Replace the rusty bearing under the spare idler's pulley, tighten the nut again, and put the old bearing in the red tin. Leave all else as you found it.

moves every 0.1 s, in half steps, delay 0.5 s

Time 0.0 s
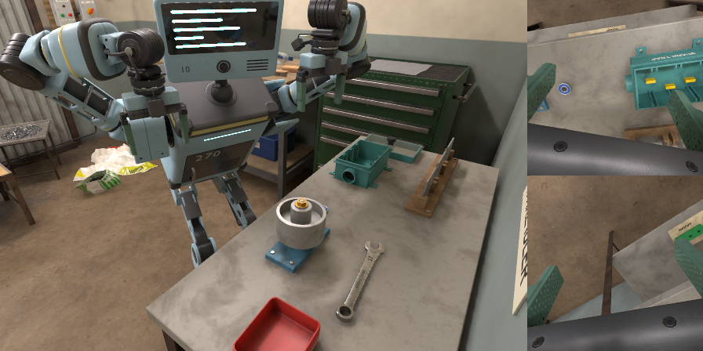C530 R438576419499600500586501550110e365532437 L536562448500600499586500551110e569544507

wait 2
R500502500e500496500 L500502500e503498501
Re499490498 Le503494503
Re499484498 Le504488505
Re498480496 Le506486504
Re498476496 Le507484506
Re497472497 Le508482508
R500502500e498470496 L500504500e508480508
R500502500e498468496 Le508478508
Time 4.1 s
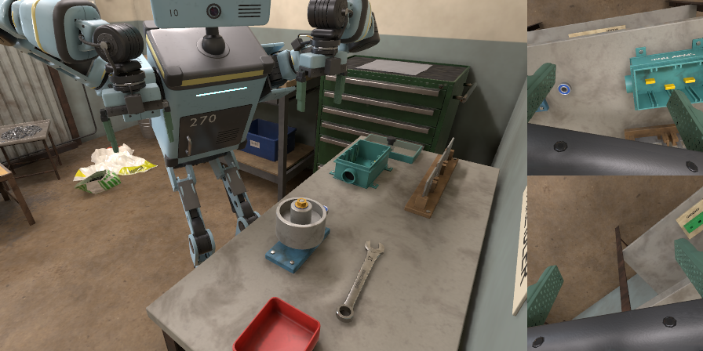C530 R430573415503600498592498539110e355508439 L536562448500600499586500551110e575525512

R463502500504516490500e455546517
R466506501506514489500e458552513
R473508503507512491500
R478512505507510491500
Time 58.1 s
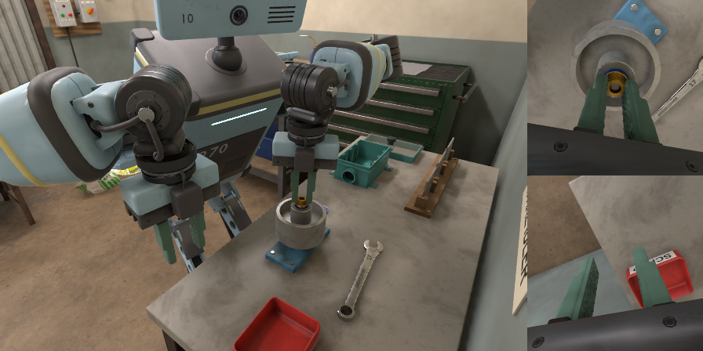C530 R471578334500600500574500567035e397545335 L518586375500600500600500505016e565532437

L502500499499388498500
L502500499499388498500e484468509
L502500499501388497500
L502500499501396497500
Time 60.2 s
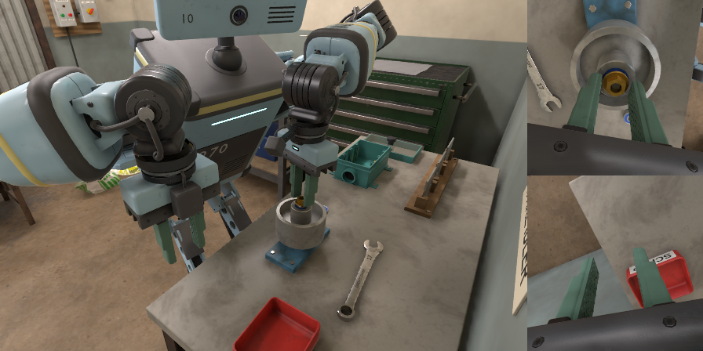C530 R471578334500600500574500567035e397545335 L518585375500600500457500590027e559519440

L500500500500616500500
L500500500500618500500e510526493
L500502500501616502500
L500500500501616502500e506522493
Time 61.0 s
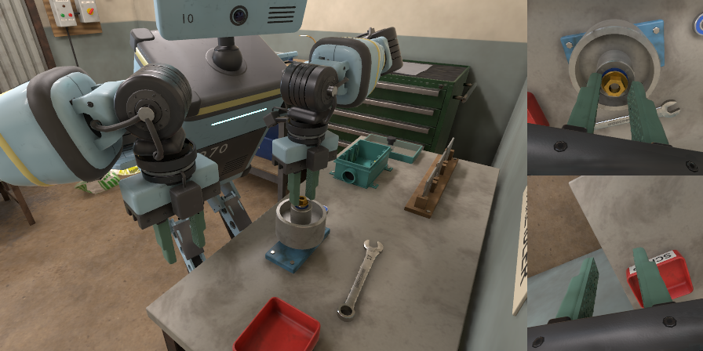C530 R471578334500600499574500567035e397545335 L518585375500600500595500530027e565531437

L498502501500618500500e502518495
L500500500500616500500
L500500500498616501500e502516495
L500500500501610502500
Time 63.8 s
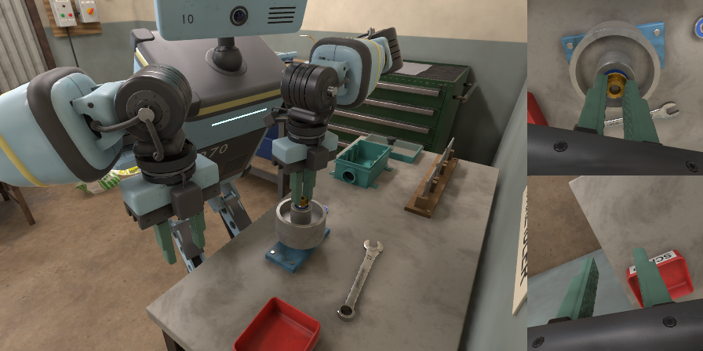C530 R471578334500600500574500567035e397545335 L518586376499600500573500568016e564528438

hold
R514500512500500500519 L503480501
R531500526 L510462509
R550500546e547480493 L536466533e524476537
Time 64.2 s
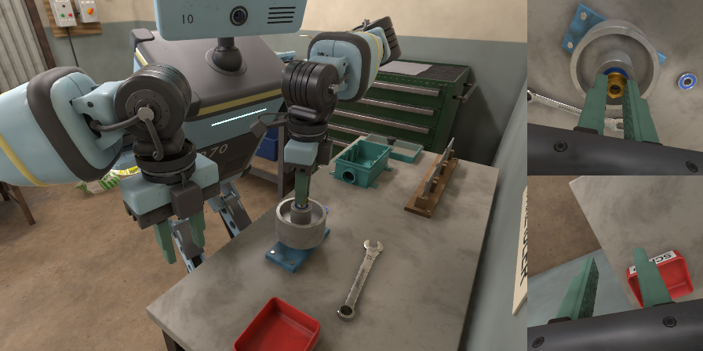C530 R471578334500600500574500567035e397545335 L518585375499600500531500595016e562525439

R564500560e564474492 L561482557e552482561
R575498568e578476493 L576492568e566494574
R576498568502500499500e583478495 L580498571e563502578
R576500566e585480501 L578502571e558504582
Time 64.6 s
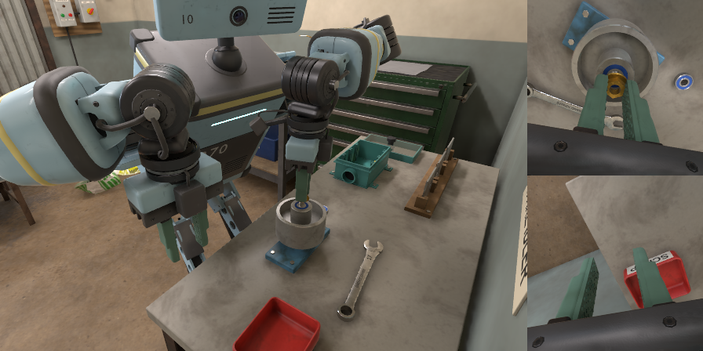C530 R474578337500600500575500567049e400545334 L519580376500600500530500595016e562523440

R574500567e587480506 L576500572e553506584
R575500568e590480512 L578500571e549512586
R576500568e590482518 L578500571e544514588
R576502566e590484523 L577500569e537518587
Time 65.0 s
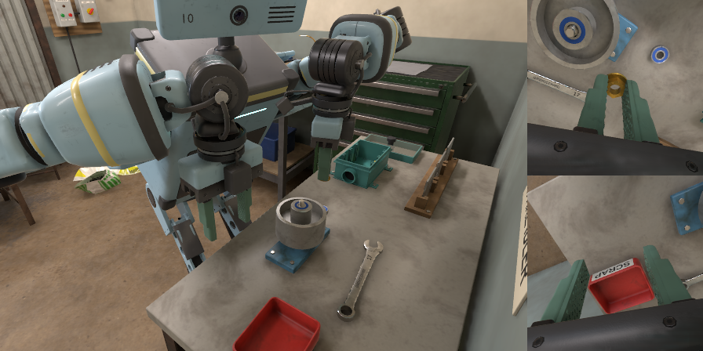C530 R487578349500600499574501567054e411540333 L532578388500600499531501595016e572521451

R570508564 L574500567e534530581
R551532548 L558500554e528536562
R529558527 L538500534e518528538
R513558510 L517500515
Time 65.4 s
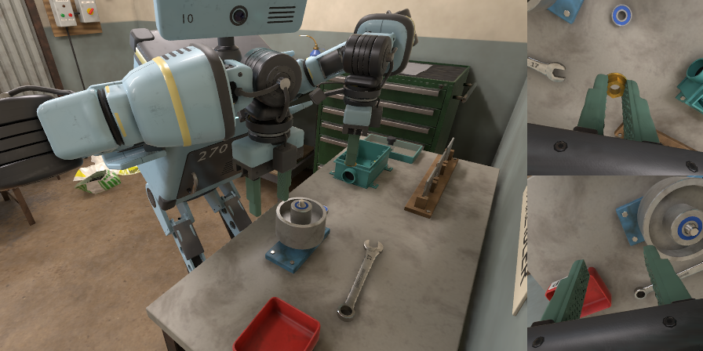C530 R506578365500600500575500567054e435535335 L551578405500600500531500595016e586523474

R503542501
R498528501
R498522501
R500512500
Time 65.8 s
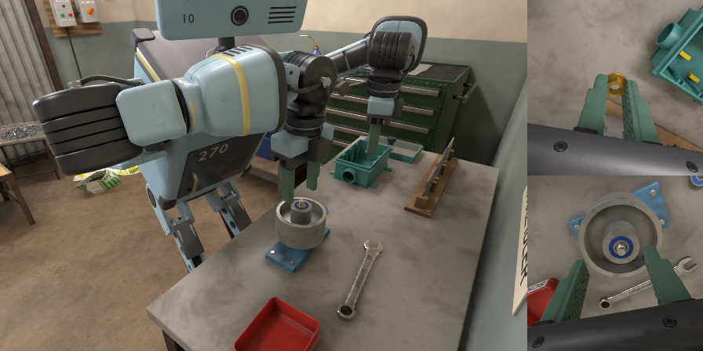C530 R517585376500600500575500567054e449536339 L564578417500600500531500595016e592530488

hold
R500500500
hold
R500500500500500500460
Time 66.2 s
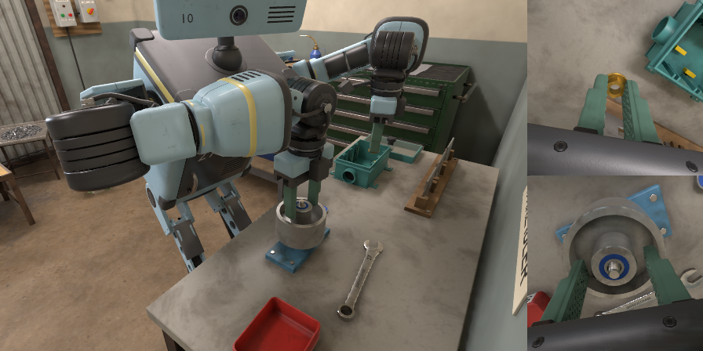C530 R518592376500600500575500567054e450540338 L564578417500600500531500595016e592530489

R500500500500500500460
R500500500500500500460
R500500500500500500460
R500496500
R500480500
R500456500
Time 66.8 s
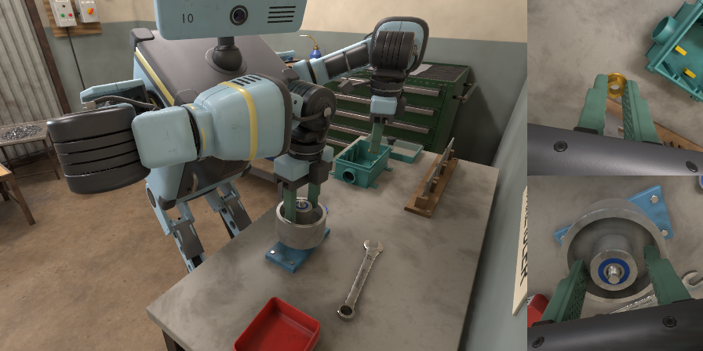C530 R518593376500600500575500567046e450540338 L564578417500600500531500595016e592530489

R502428499
R502410499
R500404500e496452517
R493410494e489454515
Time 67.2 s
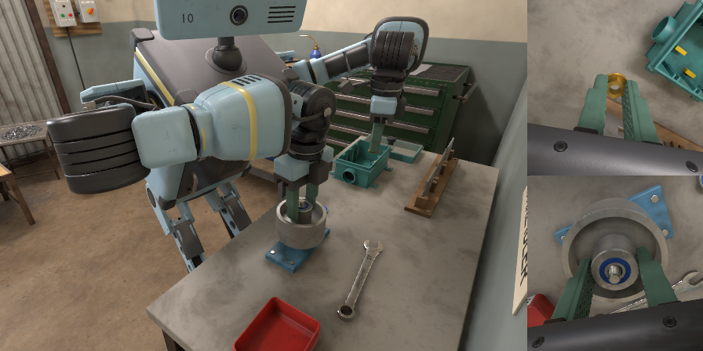C530 R517593376500600500575500567041e450539338 L564578417500600500531500595016e592530489

R467438473e462476497
R437470448e430500478
R418490435e410512471
R416496434e407518474
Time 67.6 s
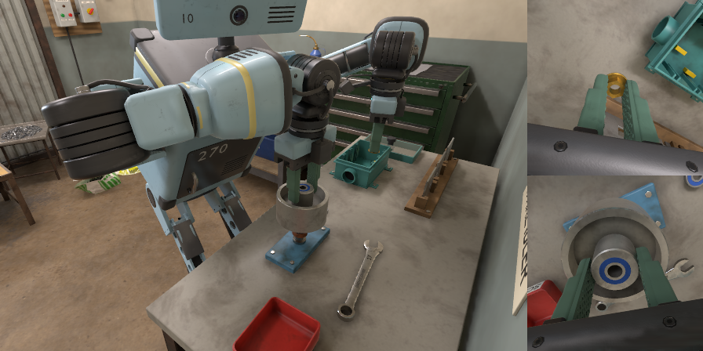C530 R518577376500600500574500567041e450531341 L564578417500600500531500595016e592530489

R418494435e407520481
R418498435e409524486 L501500502
R421512436e411530490
R428530442e417536494
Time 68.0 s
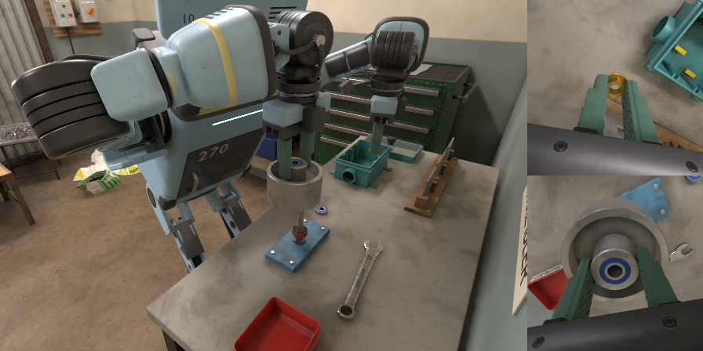C530 R508567368500600500574500567041e436530337 L564578417500600500531500595016e592530489

R448560459e437544494
R472584479e456544495
R491598493e478542494
R497598499e487538495
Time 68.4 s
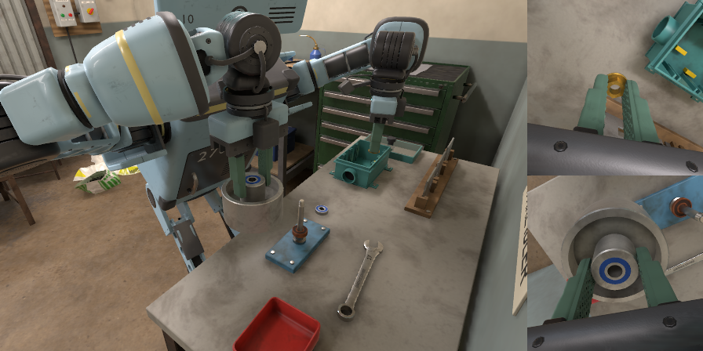C530 R490567354500600500574500567041e416536334 L564578417500600500531500595016e592530489

R499578503
R499556503
R501536502
R501524502
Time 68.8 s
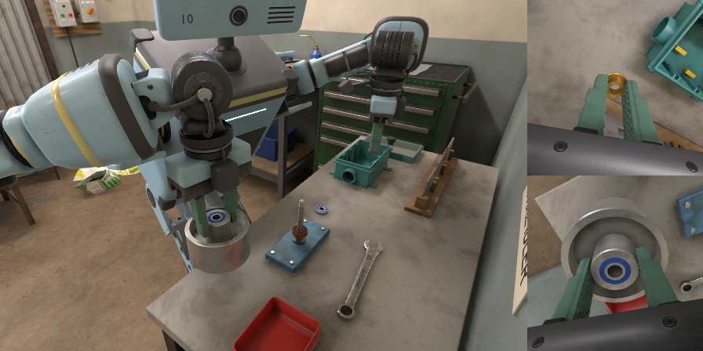C530 R480583346500600500575500567041e406545333 L564578417500600500531500595016e592530489

hold
R498498501
R500498500
R500498500
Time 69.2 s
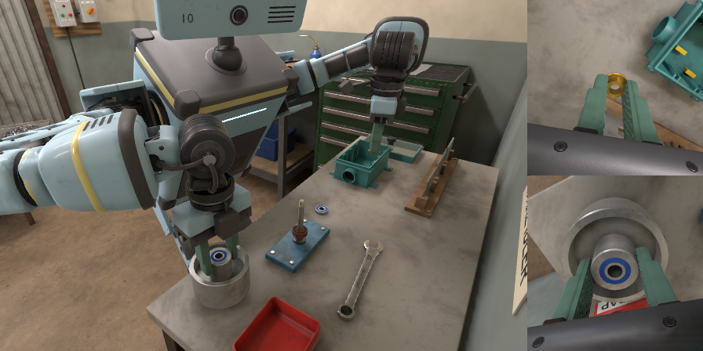C530 R480599346500600500575500567041e405551332 L564578417500600500531500595016e592530489

R500502500500500500514
hold
hold
hold
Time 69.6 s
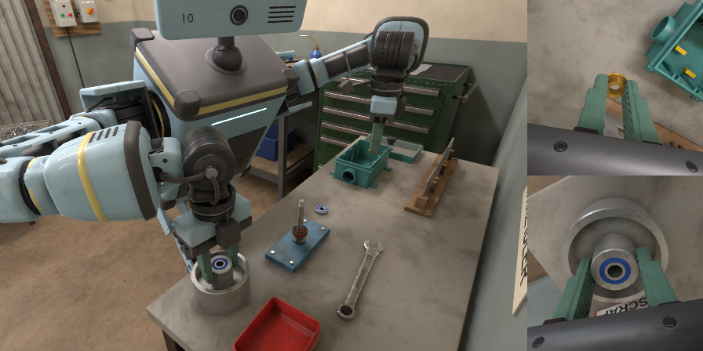C530 R480601346500600500575500567041e405552332 L564578417500600500531500595016e592530489

R500498500
R500480500
R500460500
R503438501
R507422506e510460504
R523422518
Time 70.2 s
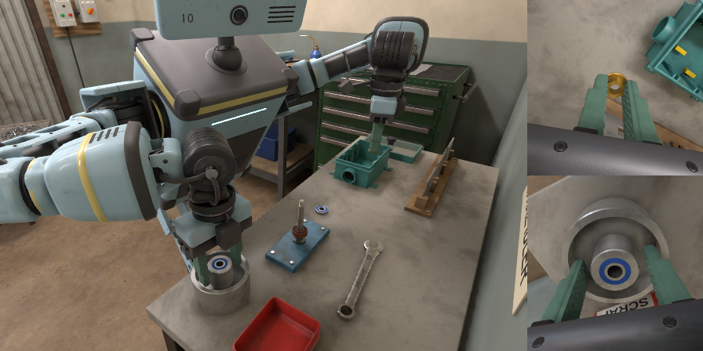C530 R480602346500600500575500567055e405552332 L564578417500600500531500595016e592530489

R540434533500500500491
R561460548
R575482559
R582496565
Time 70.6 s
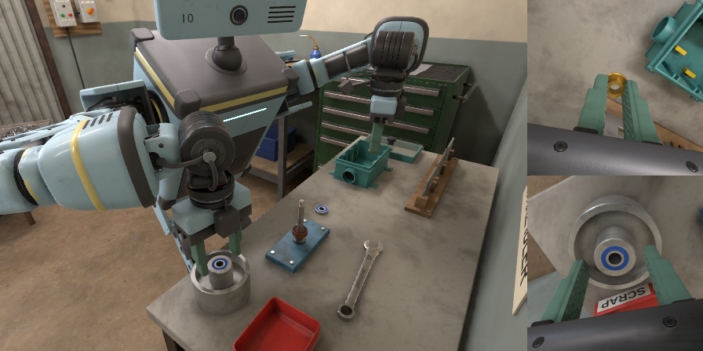C530 R481594346500600500575500567055e405549332 L564578417500600500531500595016e592530489

R582500565e595476514
R580504566
R577510563
R566538553
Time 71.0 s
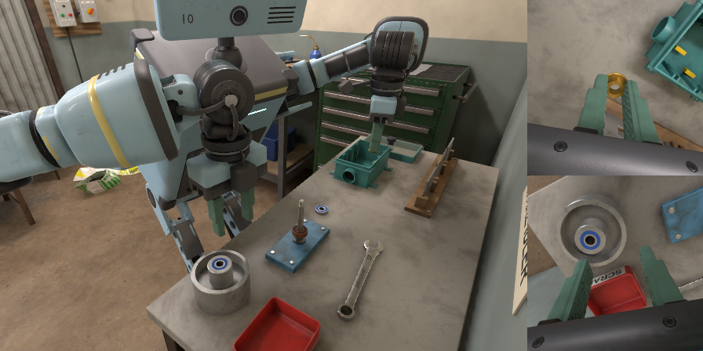C530 R491579354500600500574500567046e421539333 L564578417500600500531500595016e592530489

R549568538
R526588520e534532503
R507588506
R498570501
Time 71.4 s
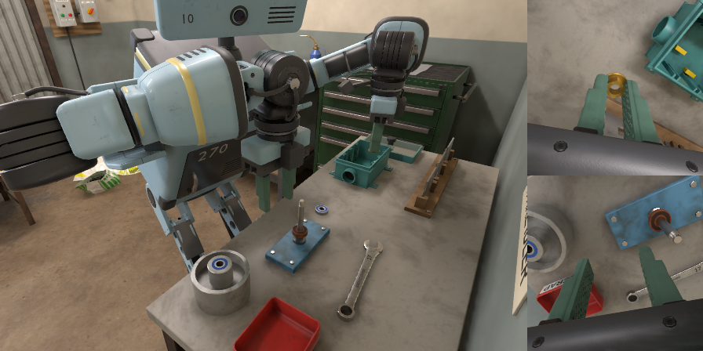C530 R509580369500600500574500567046e442536337 L564578417500600500531500595016e592530489

R498548501500500500500
R500532500
R501524502
R500512500
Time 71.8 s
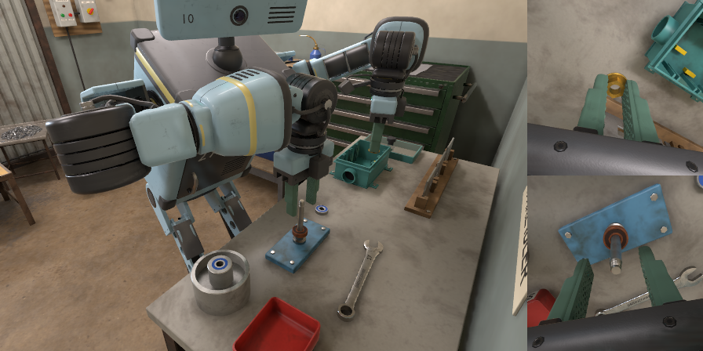C530 R518592376500600500575500567046e450540338 L564578417500600500531500595016e592530489

hold
hold
R500500500
R500500500500500500460
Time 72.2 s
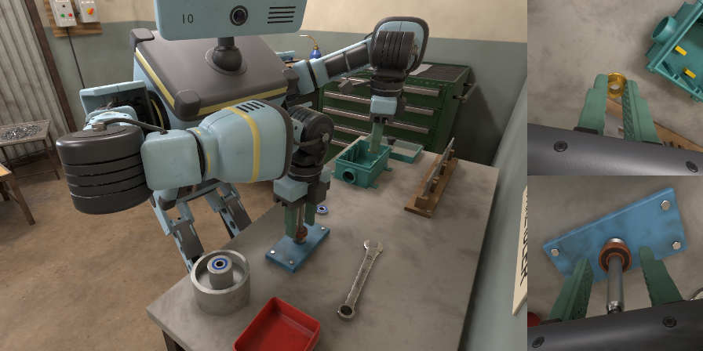C530 R518605376500600500575500567046e451547337 L564578417500600500531500595016e592530489

R500500500500500500460
R500500500500500500460
R500500500500500500469
R500500500500494500500
R500496500500468500500
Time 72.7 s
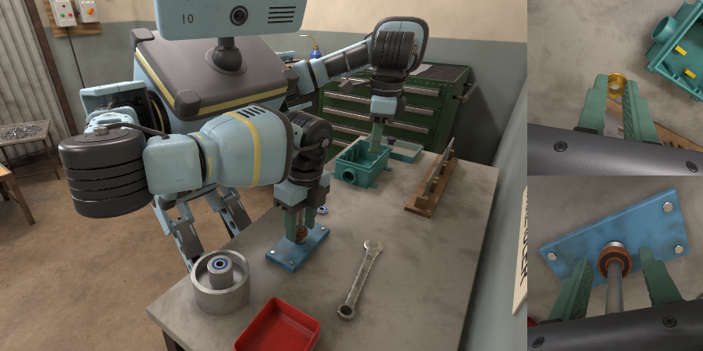C530 R518606376500600500575500567046e451547337 L564578417500600500531500595016e592530489

R500492500500436500500
R500490500500416500500e497504497
R500490500499406498500e497500499
R500490500499402498500e497500499
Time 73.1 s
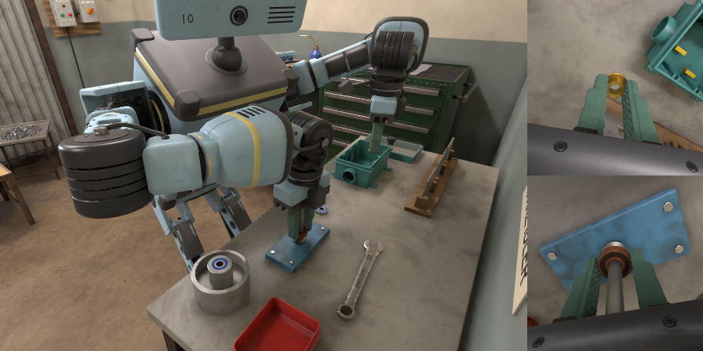C530 R518606376500600500574500567030e451547337 L564578417500600500531500595016e592530489

R500488500500402500500e502504499
R500488500500404500500e500504500
R500488500499402498500e500502500
R500488500499402498500e500502500
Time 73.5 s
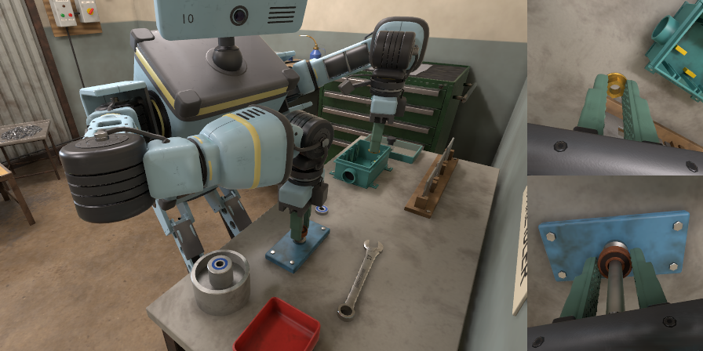C530 R517605376500600500534500594030e451549336 L564578417500600500531500595016e592530489

R500488500500402500500e499506498
R500488500500402500500e503504501
R500490500499402498500e500502500
R500490500499402498500
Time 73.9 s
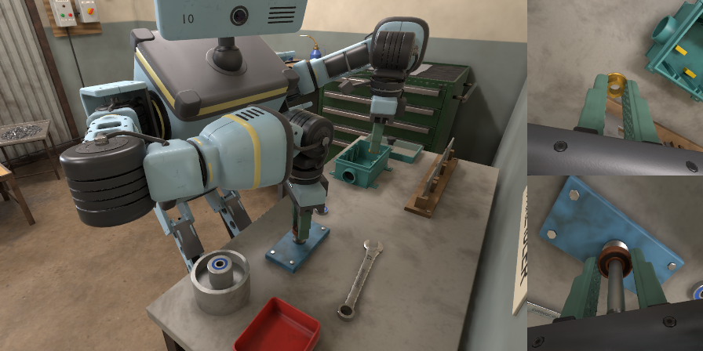C530 R518605376500600500462500593030e451550336 L565578417500600500531500595016e592530489

R500490500499402498500
R500490500500402500500
R500490500499402498500e500500500
R500490500499402498500e497496499
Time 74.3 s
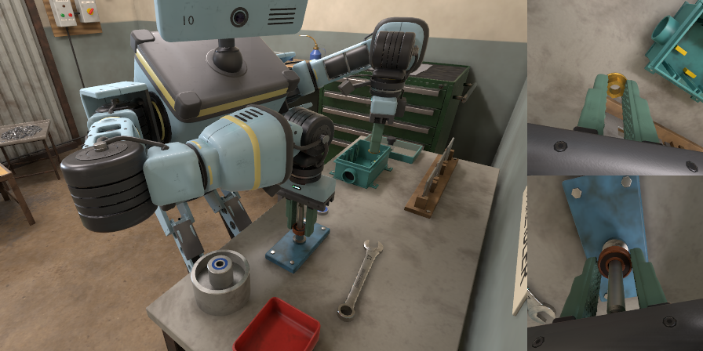C530 R518604376500600500410500543030e451552336 L565578417500600500531500595016e592530489

R500490500499402498500e500500500
R500488500500402500500e503502501
R500488500499402498500e503504501
R500492500499412498500e503504501
